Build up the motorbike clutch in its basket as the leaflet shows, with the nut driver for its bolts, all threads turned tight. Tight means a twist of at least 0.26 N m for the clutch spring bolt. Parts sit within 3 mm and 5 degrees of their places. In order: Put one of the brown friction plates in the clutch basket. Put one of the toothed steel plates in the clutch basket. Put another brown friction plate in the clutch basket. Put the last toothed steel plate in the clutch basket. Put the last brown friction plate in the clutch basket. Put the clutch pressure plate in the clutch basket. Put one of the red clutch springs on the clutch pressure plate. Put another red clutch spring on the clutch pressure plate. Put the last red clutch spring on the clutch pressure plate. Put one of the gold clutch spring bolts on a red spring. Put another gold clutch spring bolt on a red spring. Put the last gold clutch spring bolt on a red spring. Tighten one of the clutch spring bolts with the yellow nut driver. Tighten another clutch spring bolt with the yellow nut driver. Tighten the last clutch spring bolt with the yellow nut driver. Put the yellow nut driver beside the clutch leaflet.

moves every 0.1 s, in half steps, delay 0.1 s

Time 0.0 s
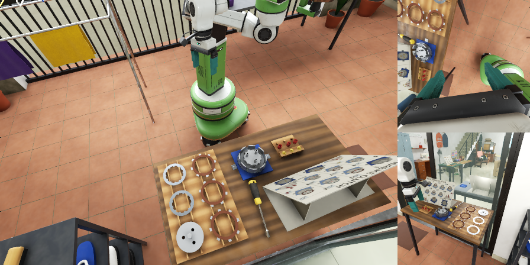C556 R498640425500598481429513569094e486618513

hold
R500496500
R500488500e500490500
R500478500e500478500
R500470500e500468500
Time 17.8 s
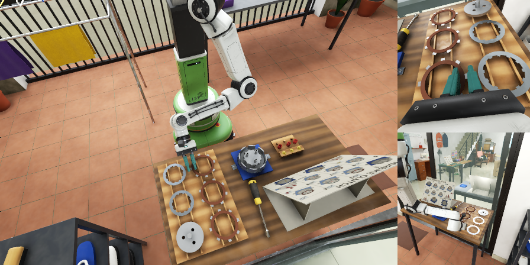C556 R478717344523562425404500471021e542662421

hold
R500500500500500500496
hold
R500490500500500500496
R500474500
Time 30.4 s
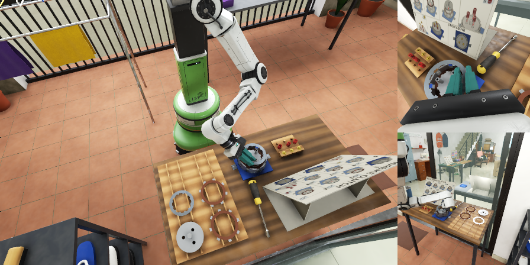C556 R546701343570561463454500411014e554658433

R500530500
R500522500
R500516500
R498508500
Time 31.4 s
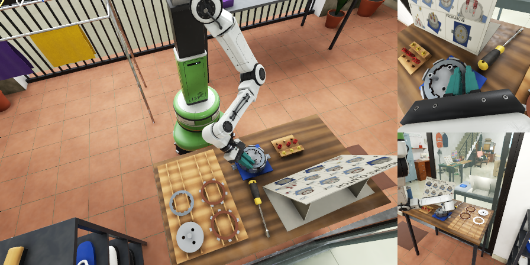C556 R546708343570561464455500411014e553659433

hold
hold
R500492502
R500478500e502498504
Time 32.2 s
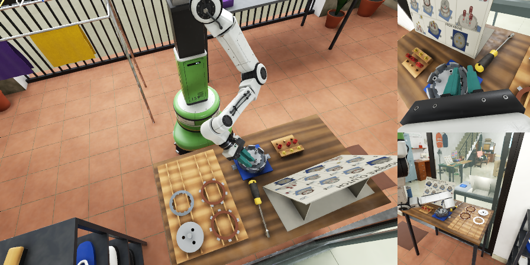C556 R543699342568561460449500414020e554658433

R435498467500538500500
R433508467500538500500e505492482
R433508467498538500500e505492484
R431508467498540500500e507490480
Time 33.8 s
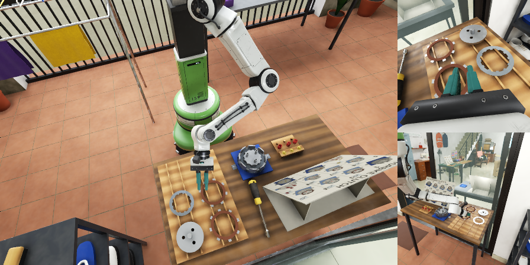C556 R490709318496560420400500505020e559646409

R490510498500508500500
hold
hold
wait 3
R500512498500500500505
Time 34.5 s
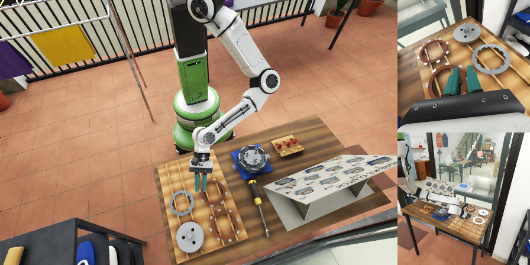C556 R488711317492560421401500510020e559645407

R500524498
R498528500
R500522502
R500516502
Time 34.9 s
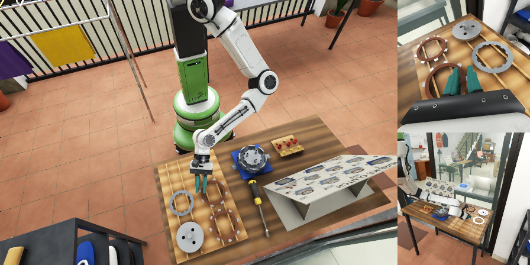C556 R488715317492560421401500510025e557647407

R498510502
R492504502
R488500501
R488502501
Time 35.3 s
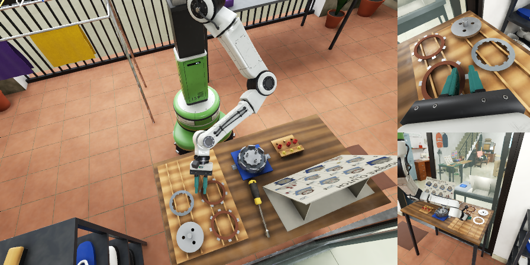C556 R488717317492560420400501510025e556648407

R494504500
hold
hold
hold
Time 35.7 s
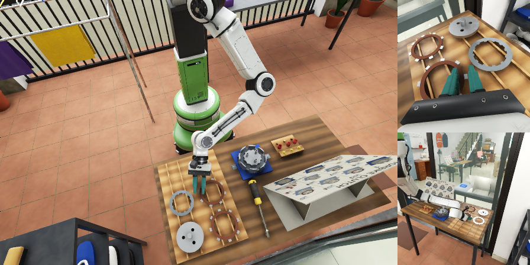C556 R486717317492560421401500510025e555648407

R500500500500500500496
hold
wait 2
R500498500500500500496
hold
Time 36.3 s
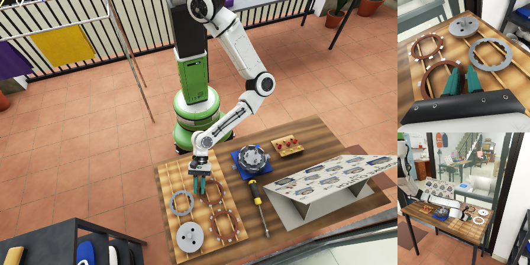C556 R486717317492560421401500510019e555648407

R500498500500500500496
hold
R500490502
R500474502
R508456502500496500500e516490507
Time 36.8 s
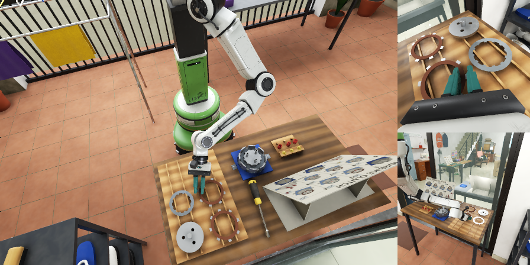C556 R486717317492560421401500510019e556648407

R522440507500488500500e519492515
R537442514500478500500
R553458518500470500500
R561474521498464500500
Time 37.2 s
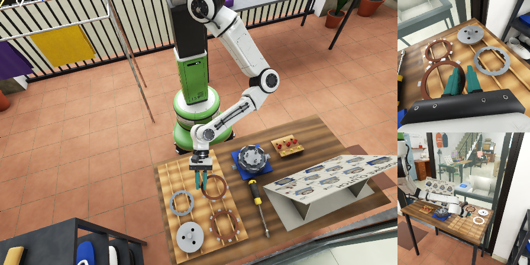C556 R492705319501561420400500499019e560647411

R565480525498460500500
R565482527500460500500e492524540
R565484527500460498500e490522538
R565488527500460498500e489520532
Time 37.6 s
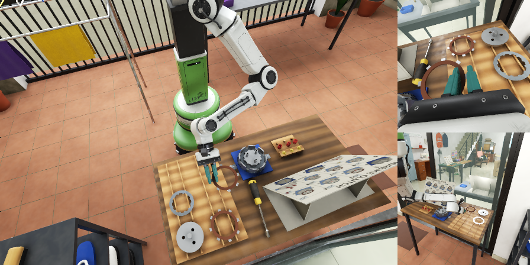C556 R504701324520560423403499475019e560650418

R565490527500460500500e491516528
R567492527500462500500e491516526
R567494529500462500500e489516526
R565496529500460498500e487514523
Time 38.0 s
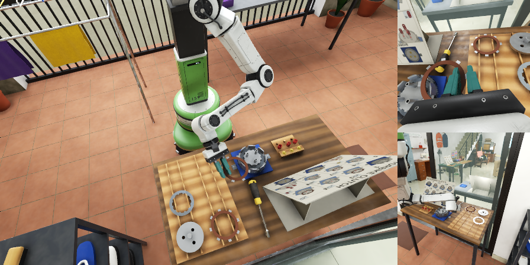C556 R520699330543560433416499446019e558654426

R565498529500460498500e485514519
R565502529500462500500e487514519
R567502531500462500500
R559500529500464500500
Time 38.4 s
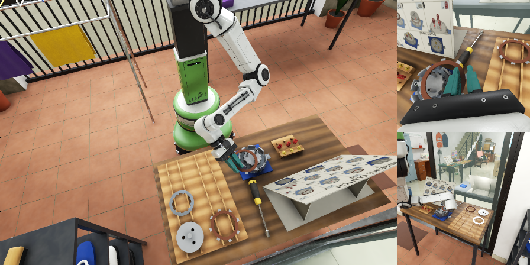C556 R534699336560560447435499424019e555657430

R549502524500470500500
R537502520502478498500
R525500513502484498500
R512498507500490500500
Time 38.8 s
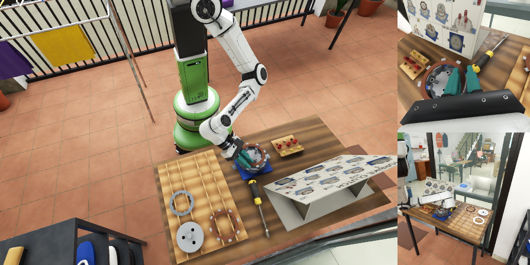C556 R544699341570560461451500413019e554658431

R504498502
hold
R500500500
hold
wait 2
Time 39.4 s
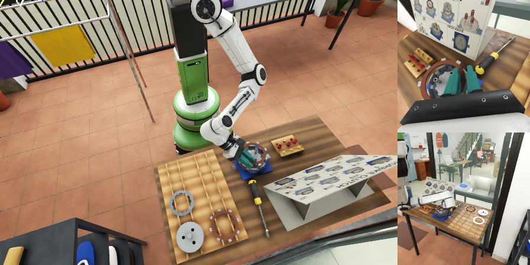C556 R545699342571560463454500411019e554658432

R500514500500502500500
R500530500e494504508
R502534500e492506508
R500530500e494504504
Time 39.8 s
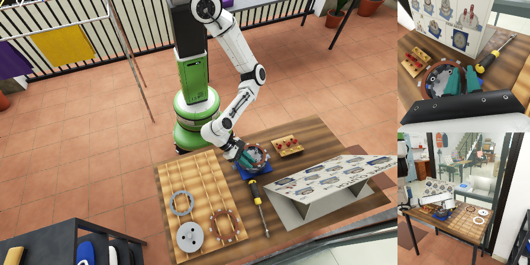C556 R545703342570560462453500412019e553658432

R500522500e496504502
R498516500
R500508502
hold
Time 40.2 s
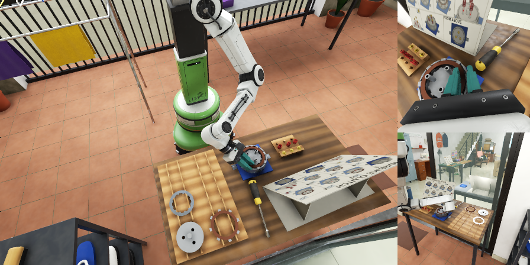C556 R545708342570560462453500412019e552659433

R500500500
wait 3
R500498500500500500510
R500498500500500500506
hold
hold
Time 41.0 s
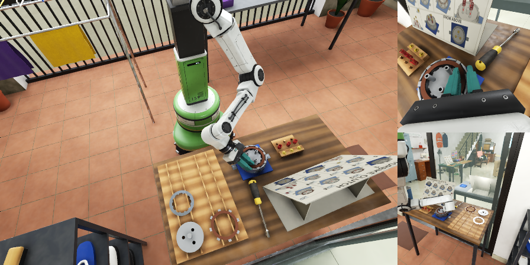C556 R545708342570560462453500412024e552659432

hold
hold
R500492502
R500478500
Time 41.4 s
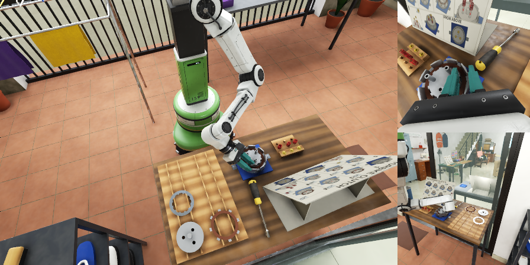C556 R545707342570560462453500412025e552659433

R492458496500502500500
R476444489500506500500
R451452478500512500500e487502475
R424478463500516498500e468512463
